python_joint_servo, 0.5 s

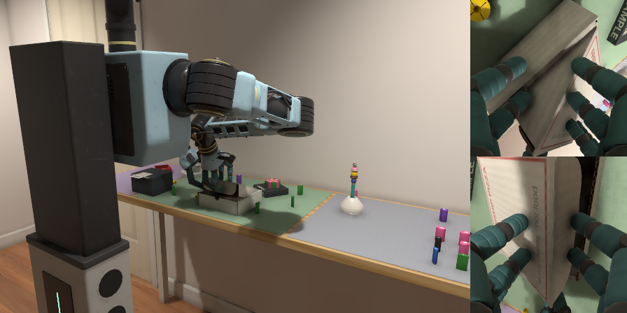R joints 74 19 -99 114 -136 87 99, 412 2 895, 44 0 -90, -90 0 -44, 35, tips 19 -25 130, 19 27 131, -19 26 131, -19 -25 131. L joints 58 56 -86 112 -107 37 17, 455 88 874, 27 -58 -77, 73 -40 55, 38, tips 19 27 131, 19 -27 131, -19 -25 131, -19 26 131. Torso joints 730. Base. Camera -497 -674 1245, 81 55 -22, 56 -83 -1
right.servo_j([1.287, 0.336, -1.733, 1.985, -2.373, 1.520, 1.736])
right.gripper.move(0.035)
right.move_thumb(0.019, -0.025, 0.130)
right.move_index(0.019, 0.027, 0.131)
right.move_middle(-0.019, 0.026, 0.131)
right.move_ring(-0.019, -0.025, 0.131)
left.servo_j([1.015, 0.986, -1.493, 1.954, -1.867, 0.652, 0.304])
left.gripper.move(0.038)
left.move_thumb(0.019, 0.027, 0.131)
left.move_index(0.019, -0.027, 0.131)
left.move_middle(-0.019, -0.025, 0.131)
left.move_ring(-0.019, 0.026, 0.131)
torso.move(0.730)
base.move(0.000, 0.000, 0.000)

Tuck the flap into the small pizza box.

right.servo_j([1.285, 0.339, -1.724, 1.962, -2.352, 1.500, 1.712])
right.gripper.move(0.015)
right.move_thumb(0.019, -0.021, 0.129)
right.move_index(0.019, 0.016, 0.129)
right.move_middle(-0.019, 0.016, 0.129)
right.move_ring(-0.019, -0.017, 0.129)
left.servo_j([1.012, 0.980, -1.496, 1.945, -1.879, 0.649, 0.309])
left.move_index(0.019, -0.026, 0.131)
left.move_middle(-0.019, -0.040, 0.132)
left.move_ring(-0.019, 0.026, 0.130)
